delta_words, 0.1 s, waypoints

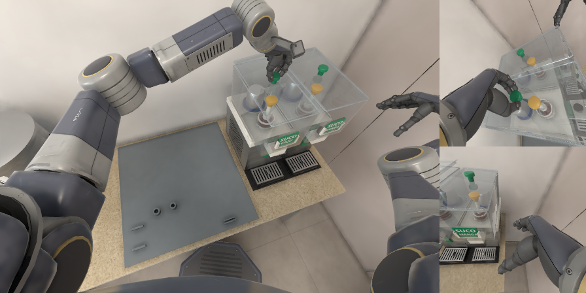R 544 465 404, -50 87 1, 2 0 100, 96, tips 15 -12 123, 21 106 124, 4 106 125, -13 107 122, -28 104 102. L 170 370 497, 6 99 8, -74 10 -67, 22, tips 15 -27 124, 24 -65 125, 6 -64 125, -10 -43 56, -22 -42 50. Base. Head 6 57. Camera 821, 0 84 54, 100 0 0

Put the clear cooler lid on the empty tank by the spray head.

R right 0 tipaway 0 L left 1 down 1 near 2 tipaway 0 close 14t501474491i498513496m500512495r500500500l501500500 B500499500 E503499
